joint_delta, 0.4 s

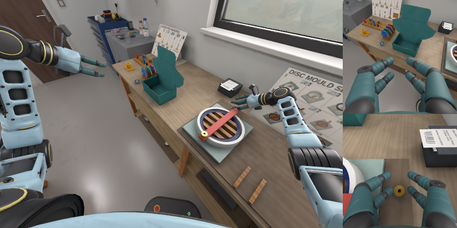R joints 53 32 -20 45 73 -69 29, 686 -326 68, 50 51 -70, 71 -70 0, 32, tips 19 -24 130, 19 23 130, -19 24 130, -19 -22 130. L joints 36 47 12 115 65 -100 90, 521 349 333, 72 -26 -64, -35 -94 0, 24, tips 19 20 131, 19 -20 131, -19 -20 131, -19 20 131. Torso joints 680. Base. Camera 131 10 557, 65 8 -76, 12 -99 0

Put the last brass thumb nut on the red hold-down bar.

R491483503458502526459505t500498501i500503501m500502501r500494501 L500500500500500500500499t500500500r500500500 B500500500
